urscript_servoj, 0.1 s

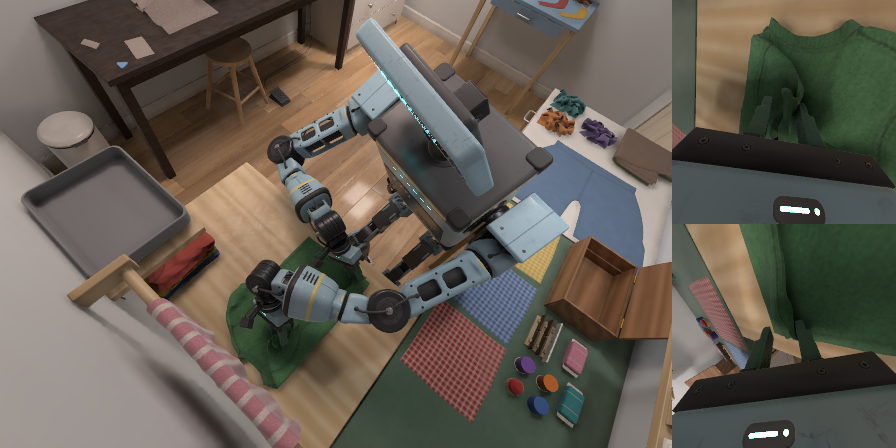R joints 83 25 -80 118 70 -61 71, 327 72 796, -17 62 -76, 20 -74 -65, 32. L joints 101 -2 -84 53 43 -107 62, 617 101 793, 14 57 -81, 22 -81 -54, 33. Torso joints 373. Base. Camera 658 220 1709, -36 -32 -87, -82 56 14
servoj([1.4462, 0.4277, -1.3978, 2.0627, 1.2261, -1.0635, 1.2354]) # right
rq_move(180) # right
servoj([1.7633, -0.0290, -1.4592, 0.9174, 0.7515, -1.8715, 1.0779]) # left
rq_move(178) # left
set_torso([0.373])
set_base([0.000, 0.000, 0.0000])

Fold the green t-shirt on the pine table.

servoj([1.4476, 0.4588, -1.3882, 2.0787, 1.2454, -1.0640, 1.2181]) # right
servoj([1.7642, -0.0514, -1.4556, 0.9079, 0.7502, -1.8823, 1.0852]) # left
